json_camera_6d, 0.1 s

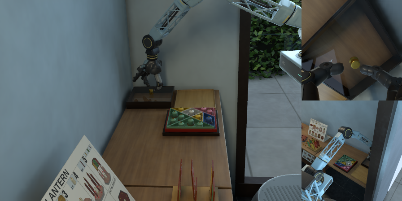R 5 -70 1986, -1 88 47, -62 -37 69, 35, tips 0 -30 158, 30 124 157, 0 28 160, -30 122 159. Base. Camera 1551, -6 -93 -37
{"arm": {"position": [0.005, -0.070, 1.986], "rotation": [-0.784, 0.283, -0.552, -0.621, -0.375, 0.689], "gripper": 0.035, "thumb": [0.000, -0.030, 0.158], "index": [0.030, 0.124, 0.157], "middle": [0.000, 0.028, 0.160], "ring": [-0.030, 0.122, 0.159]}, "base": [0.000, 0.000, 0.000]}

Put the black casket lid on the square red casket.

{"arm": {"position": [0.000, -0.077, 2.001], "rotation": [-0.795, 0.275, -0.541, -0.606, -0.386, 0.695], "gripper": 0.035, "thumb": [0.000, -0.031, 0.158], "index": [0.030, 0.124, 0.157], "middle": [0.000, 0.028, 0.160], "ring": [-0.030, 0.125, 0.156]}, "base": [0.000, 0.000, 0.000]}
